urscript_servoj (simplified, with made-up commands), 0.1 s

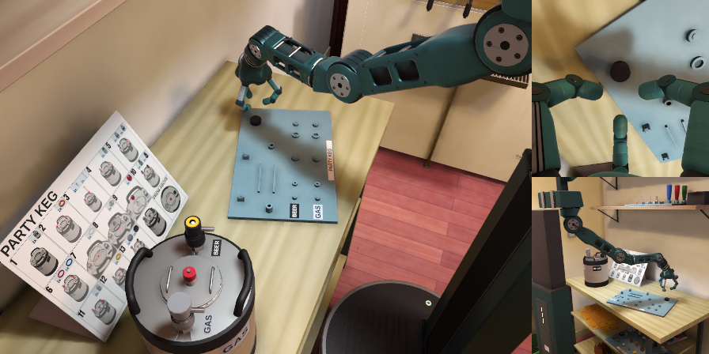R joints 34 46 44 -13 -52 -159, 562 -353 885, 0 0 -100, -63 77 1, 45, tips 0 -31 136, 27 16 136, -26 15 136. Torso joints 730. Base. Camera 321 665 1705, 14 -67 -73, -98 -20 0
servoj([0.5983, 0.8008, 0.7653, -0.2312, -0.9075, -2.7757])
rq_move(177)
set_thumb([0.000, -0.031, 0.136])
set_index([0.027, 0.016, 0.136])
set_middle([-0.026, 0.015, 0.136])
set_torso([0.730])
set_base([0.000, 0.000, 0.0000])

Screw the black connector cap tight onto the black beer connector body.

servoj([0.6094, 0.8009, 0.7589, -0.2275, -0.8964, -2.7863])
set_index([0.027, 0.016, 0.137])
set_middle([-0.026, 0.015, 0.137])
set_base([0.000, 0.000, 0.0001])
